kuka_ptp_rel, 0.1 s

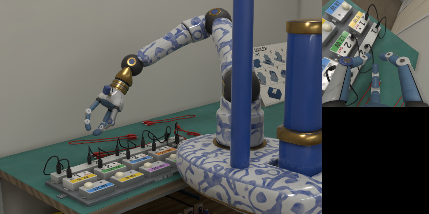R joints 43 59 74 118 -33 29 37, 457 243 133, 0 65 -76, 100 3 4, 23, tips 0 -19 146, 17 9 146, -17 10 147. Torso joints 491. Base. Camera -845 1162 599, 71 -66 -24, -68 -73 -2

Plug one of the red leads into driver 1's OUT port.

PTP_REL {A1 0.73, A2 0.37, A3 -2.02, A4 -2.51, A5 4.01, A6 1.76, A7 4.19}
GRIP(22.9)
